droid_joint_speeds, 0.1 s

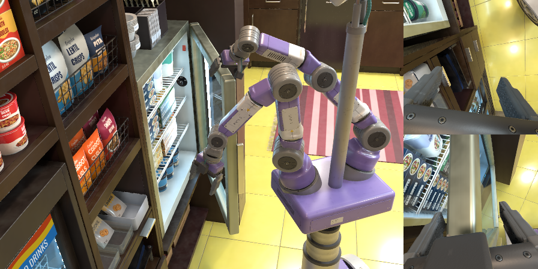R joints -74 54 9 30 -45 91 70, 300 321 728, 61 21 -76, 7 -97 -22, 94. L joints 59 -20 -17 140 -18 22 60, 91 491 393, 12 28 -95, -81 -52 -26, 92. Torso joints 246. Camera -1139 789 1437, 81 -20 -55, -28 -96 -6

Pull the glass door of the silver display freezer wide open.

[0.49, -0.47, 0.19, 0.54, 0.34, 0.03, -0.42, 0.00, 0.14, 0.81, 0.16, -0.10, 0.19, -0.69, 0.68, 0.02, 0.000]
